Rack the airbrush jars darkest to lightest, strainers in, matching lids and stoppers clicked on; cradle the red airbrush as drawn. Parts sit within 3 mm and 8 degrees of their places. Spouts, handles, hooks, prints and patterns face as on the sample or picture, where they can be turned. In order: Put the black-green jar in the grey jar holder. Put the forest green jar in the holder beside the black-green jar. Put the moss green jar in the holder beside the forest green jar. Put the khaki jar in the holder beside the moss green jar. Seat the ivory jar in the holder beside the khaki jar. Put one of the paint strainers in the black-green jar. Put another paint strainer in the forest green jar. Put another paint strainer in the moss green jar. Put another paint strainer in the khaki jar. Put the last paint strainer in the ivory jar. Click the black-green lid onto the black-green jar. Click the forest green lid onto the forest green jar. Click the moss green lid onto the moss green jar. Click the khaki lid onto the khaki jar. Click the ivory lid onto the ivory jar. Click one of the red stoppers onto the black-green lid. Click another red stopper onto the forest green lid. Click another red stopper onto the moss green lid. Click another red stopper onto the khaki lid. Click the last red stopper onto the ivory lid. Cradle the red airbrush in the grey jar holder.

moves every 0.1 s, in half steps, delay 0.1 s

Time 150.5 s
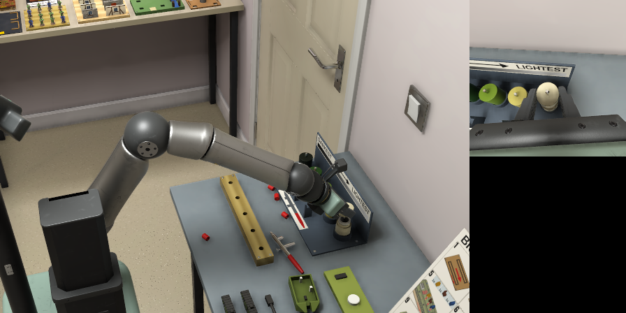C539 R571789545562571532546500411036e452708517

hold
R497502501500500500504
hold
R500502500500500500504
R500508500
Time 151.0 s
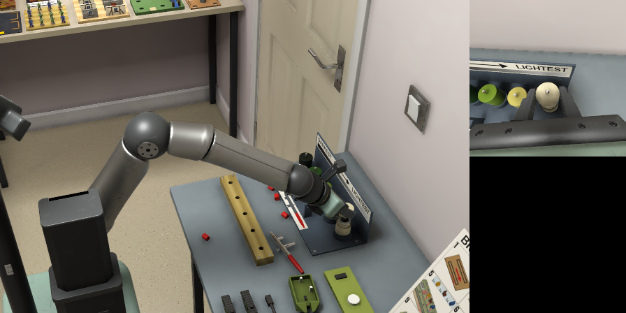C539 R570789545563571532546500411038e452709517

R500512500
R500512500
R500510500
R498510499
R498512499
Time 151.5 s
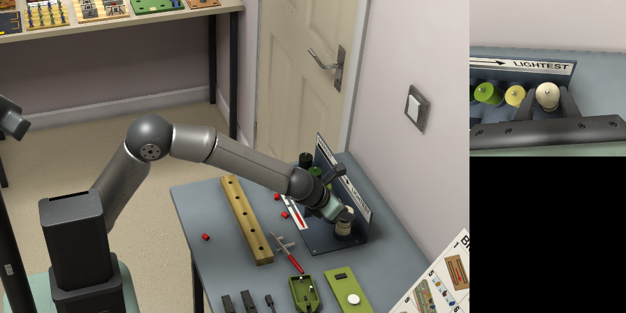C539 R570791545563571532546500411038e453709517

R500512500
R502510501
R500510500
R500510500
R500512500
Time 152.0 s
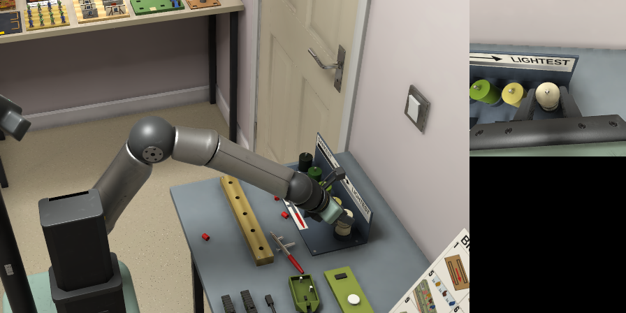C539 R570795545563571532546500411038e455710516

R500512500
R500512500
R500512500499500502500
R500512500
R500508500
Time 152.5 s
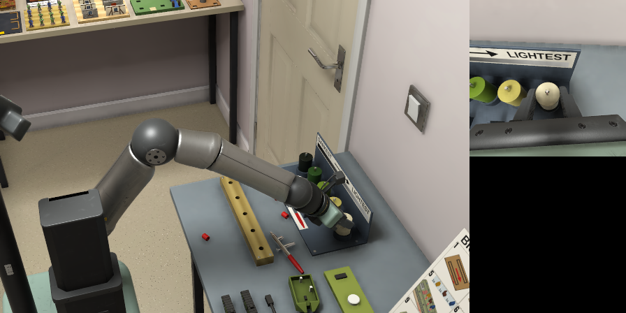C539 R571798545562571532546500411038e456711515

R498510499
R500500500500500500500
hold
hold
hold
hold
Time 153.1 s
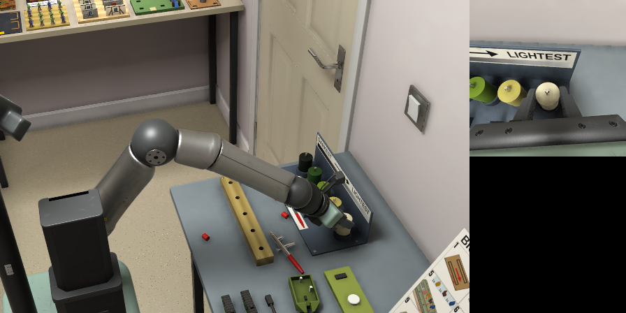C539 R570798545563571532546500411038e456711515

hold
R500504500
R500506500499500502500
R498512499
R498520499
R498526499499500504500
R498532499
R498536499
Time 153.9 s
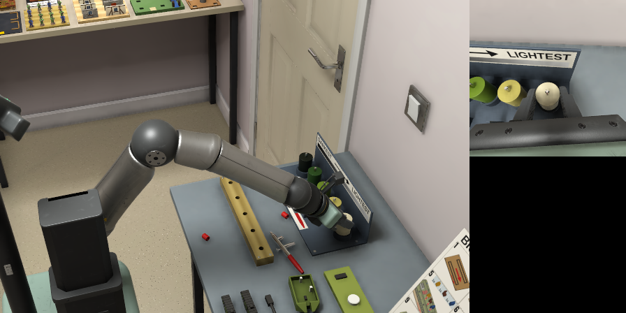C539 R570798545563570532546500411038e456711514

R498538499
hold
hold
R498524499
R498514499498500506500
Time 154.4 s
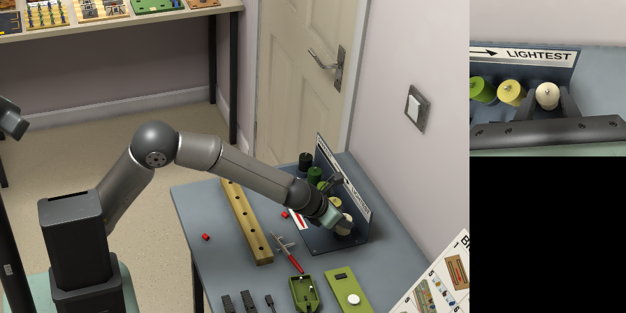C539 R570798545564570532546500411038e457711513

R500506500
R500502500499500504510
R498502499499500502509
hold
R500498500
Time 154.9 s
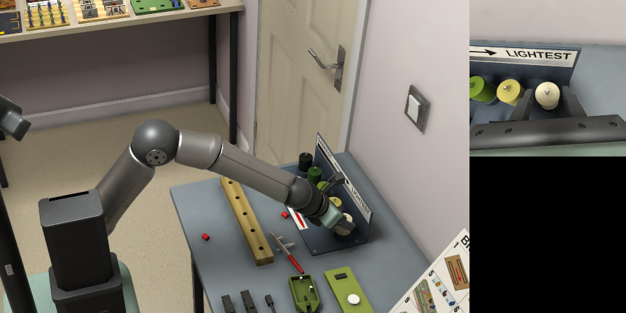C539 R570799545563571532546500411047e456711515

hold
R500490500
R500480500
R494468500499496504500
R483464500497490508500
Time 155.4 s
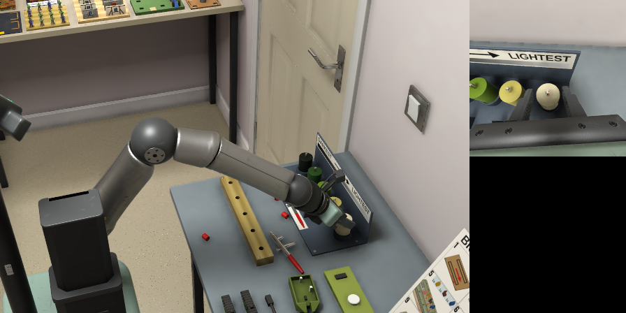C539 R570796545563571532546500411047e455710516

R465470503492482512500
R451486502487474519483
R435504505483466524500
R425514502478462526500
R419518502474458525500
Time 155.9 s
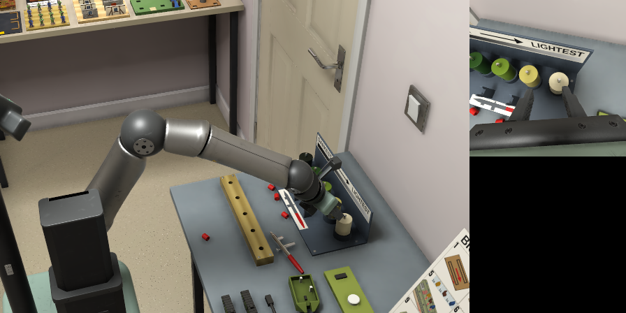C539 R559791545545582536563500422047e450707518

R420518500473458524500
R418518499471458524500
R420518498469456521500
R421518496468456519500
R421518496465458515500
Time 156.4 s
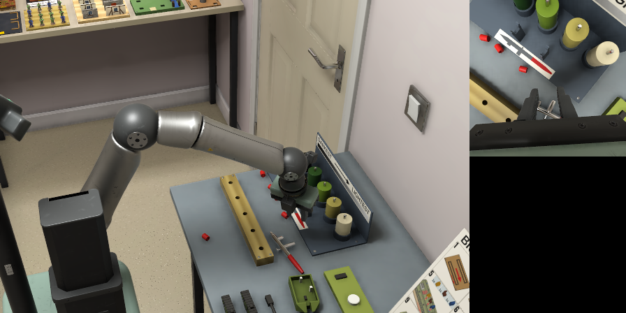C539 R537795545513597523589499454030e446705521

R423516497464458511500
R425514495465458509500
R428512494464458507500
R430512495463458504500
R430512495464458500500
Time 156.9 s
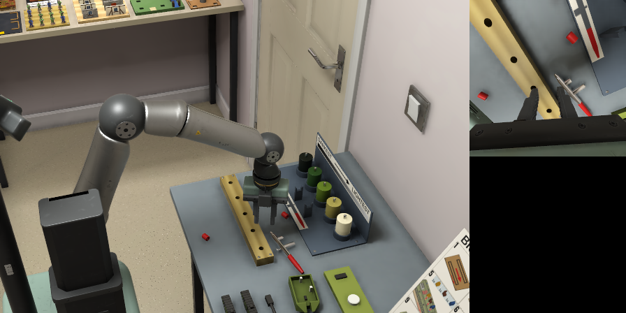C539 R516799543500600491600499493030e437702526

R431512493465458496500
R432510495464458494500
R436510497465458492500
R436510497466458488500
R437510497467458484500
